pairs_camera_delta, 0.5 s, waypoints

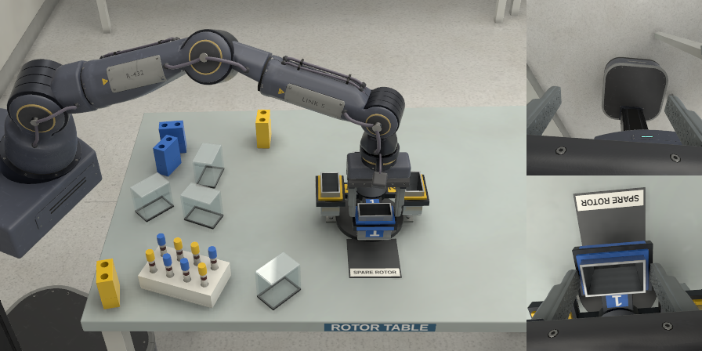R 213 64 1338, 4 77 64, -100 1 6, 74. L -591 -501 1681, 5 77 64, 89 26 -38, 110. Base. Camera 1015, -5 -77 -64

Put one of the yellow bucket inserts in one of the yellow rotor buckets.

R: position x=-11 y=-19 z=-16 rotation rx=+0.1 ry=+0.5 rz=+0.1 grip=-3 | L: position x=+0 y=+0 z=+0 rotation rx=+0.0 ry=+0.0 rz=-0.1 | base forward=+0 left=+0 turn_left=+0.0
